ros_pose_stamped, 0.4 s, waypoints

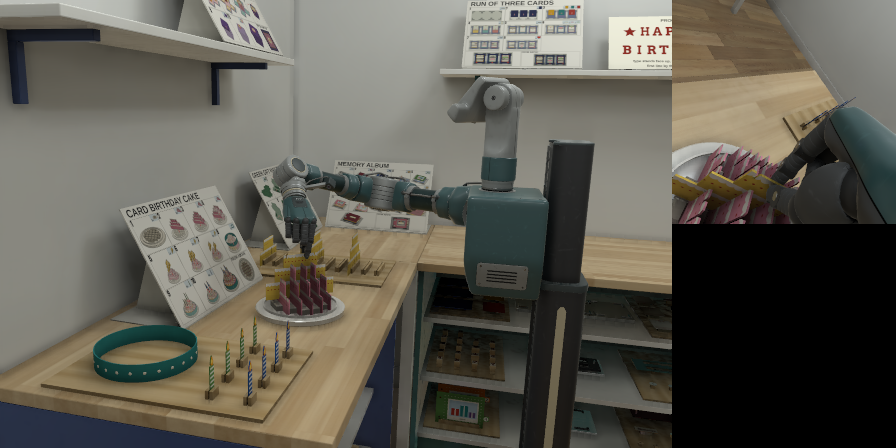R 491 20 148, -4 14 -99, -53 84 14, 0, tips 15 42 124, 16 55 126, 7 43 69, -10 41 61, -21 40 55. Base. Camera 84 1333 504, 24 -95 -20, -97 -25 2
pose: {position: {x: 0.4907, y: 0.0205, z: 0.1481}, orientation: {x: 0.275, y: -0.959, z: -0.071, w: 0.000}}
gripper: {position: 0.0000}
thumb: {thumb_x: 0.0154, thumb_y: 0.0417, thumb_z: 0.1242}
index: {index_x: 0.0164, index_y: 0.0550, index_z: 0.1257}
middle: {middle_x: 0.0067, middle_y: 0.0435, middle_z: 0.0686}
ring: {ring_x: -0.0096, ring_y: 0.0406, ring_z: 0.0611}
little: {little_x: -0.0212, little_y: 0.0398, little_z: 0.0552}
base: {forward: 0.0000, left: 0.0000, turn_left: 0.000}

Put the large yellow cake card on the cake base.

pose: {position: {x: 0.4909, y: 0.0201, z: 0.1372}, orientation: {x: 0.269, y: -0.961, z: -0.064, w: -0.002}}
thumb: {thumb_x: 0.0152, thumb_y: 0.0470, thumb_z: 0.1229}
index: {index_x: 0.0164, index_y: 0.0502, index_z: 0.1238}
middle: {middle_x: 0.0066, middle_y: 0.0434, middle_z: 0.0690}
ring: {ring_x: -0.0098, ring_y: 0.0411, ring_z: 0.0619}
little: {little_x: -0.0205, little_y: 0.0400, little_z: 0.0559}
base: {forward: -0.0001, left: 0.0004, turn_left: 0.000}
